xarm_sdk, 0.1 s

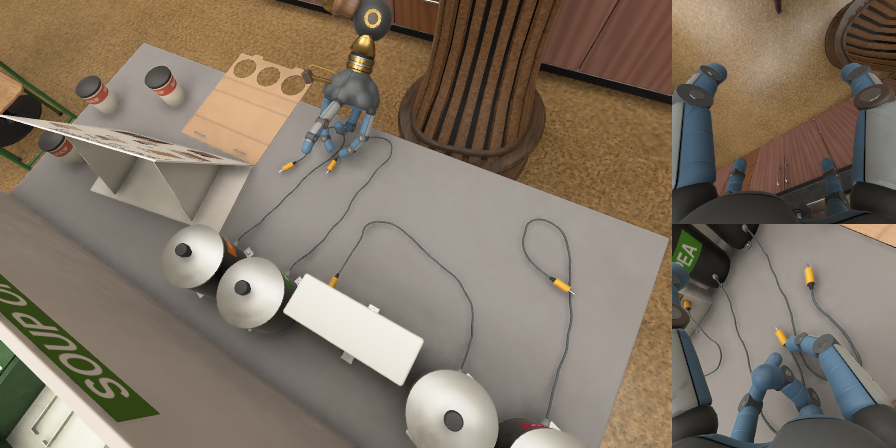R 632 -264 35, 72 -15 -68, -67 14 -73, 95, tips 0 -141 158, 18 0 179, 0 -26 113, -18 0 179. L 337 680 423, 0 0 -100, 0 -100 0, 195, tips 0 110 179, 110 0 179, 0 -110 179, -110 0 179. Base. Camera 1053 27 762, -29 -28 -91, -34 92 -18
right.set_servo_cartesian([631.6, -264.0, 35.4, -132.9, 0.3, -101.8])
right.set_gripper_position(415)
right.move_thumb(0.0, -140.9, 158.2)
right.move_index(17.5, -0.2, 178.9)
right.move_middle(0.0, -25.9, 113.3)
right.move_ring(-17.6, -0.1, 178.7)
left.set_servo_cartesian([337.1, 679.8, 422.5, 180.0, 0.1, 0.0])
left.set_gripper_position(850)
left.move_thumb(0.0, 109.8, 178.8)
left.move_index(109.8, 0.0, 178.8)
left.move_middle(0.0, -109.9, 178.8)
left.move_ring(-109.8, 0.0, 178.8)
base.move(0.0, 0.0, 0.0)

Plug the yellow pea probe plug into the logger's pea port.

right.set_servo_cartesian([648.8, -267.5, 28.6, -132.9, 0.4, -101.8])
right.set_gripper_position(416)
right.move_thumb(0.0, -141.0, 158.1)
right.move_index(18.3, -0.2, 178.0)
right.move_middle(0.0, -25.7, 113.3)
right.move_ring(-17.2, -0.1, 178.6)
left.set_servo_cartesian([337.1, 679.6, 422.6, 179.9, 0.1, 0.0])
base.move(0.1, 0.0, 0.0)
